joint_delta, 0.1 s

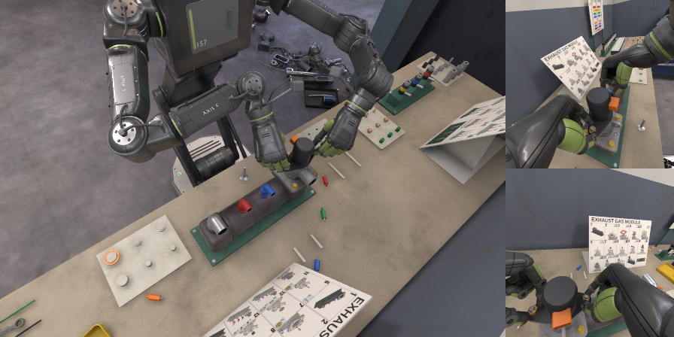R joints 70 27 -71 114 33 -97 114, 521 -44 213, 23 37 -90, 84 -54 0, 1, tips 15 35 124, 16 57 126, 7 44 72, -10 41 64, -21 39 58. L joints 71 34 -63 83 97 -67 3, 524 57 213, -32 -29 -90, -68 73 0, 3, tips 15 -34 124, 16 -61 125, 7 -43 74, -10 -40 66, -21 -39 60. Torso joints 444. Base. Camera 769 -378 821, -40 35 -85, 58 81 6

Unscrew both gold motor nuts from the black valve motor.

R499499499498500502500499t500501500i500498499m500499501r500500501l500500500 L500500499500499500500497t501494498i501506498m500500497r500500497l500499498
